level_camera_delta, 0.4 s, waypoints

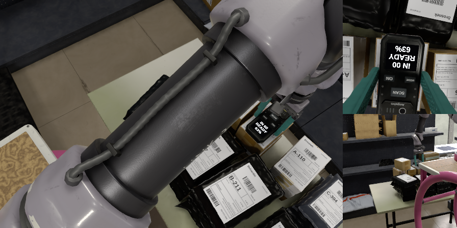R 286 716 333, -11 99 -9, -64 0 77, 64. Camera 901, 2 90 44, 100 -2 0

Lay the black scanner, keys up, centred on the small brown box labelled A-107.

R500512500500500500490
